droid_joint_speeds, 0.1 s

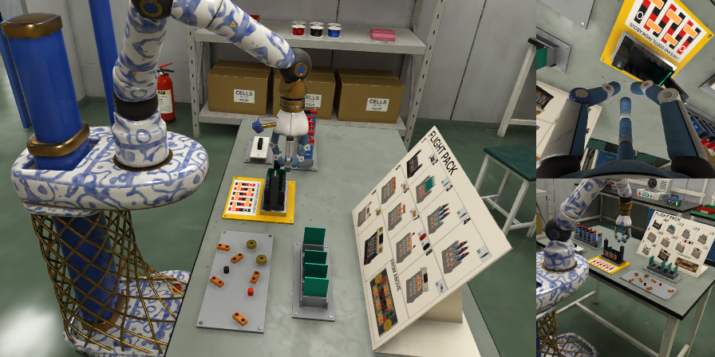R joints -120 -32 -115 113 -36 57 -66, 461 -63 138, 1 -2 -100, 2 100 -2, 18, tips 0 -17 147, 15 9 147, -15 8 147. Torso joints 528. Base. Camera 440 -977 658, -3 85 -53, 100 6 4

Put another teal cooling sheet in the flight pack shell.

[0.13, -0.34, -0.17, -0.55, -0.13, 0.27, -0.50, 0.87, 0.000, 0.000, 0.000, 0.000, 0.000, 0.000, 0.000, 0.000, 0.000, -0.002, 0.000, 0.000, 0.00]
